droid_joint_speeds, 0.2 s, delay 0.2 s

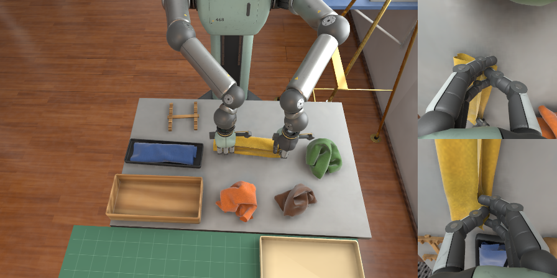R joints 103 -5 -125 51 -71 36 141, 632 -20 812, -9 1 -100, 99 10 -9, 0, tips 0 -6 143, 23 -5 143, 0 9 150, -23 -4 144. L joints 106 19 -126 66 -69 31 -43, 637 201 811, -9 -4 -100, 100 0 -9, 0, tips 0 3 143, 23 6 144, 0 -11 150, -23 3 143. Torso joints 609. Base. Camera 1269 -16 1870, -54 -6 -84, -5 100 -4

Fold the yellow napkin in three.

[-0.02, -0.03, -0.04, -0.07, 0.01, 0.02, -0.03, 0.98, 0.000, -0.019, 0.005, 0.000, 0.012, 0.001, 0.000, 0.006, -0.002, 0.000, 0.008, 0.000, 0.01, 0.00, 0.00, 0.02, 0.04, -0.07, 0.00, 0.99, 0.000, 0.022, 0.000, 0.000, -0.005, 0.003, 0.000, -0.006, -0.007, 0.000, -0.010, 0.000, 0.000, 0.000, 0.000, 0.00]
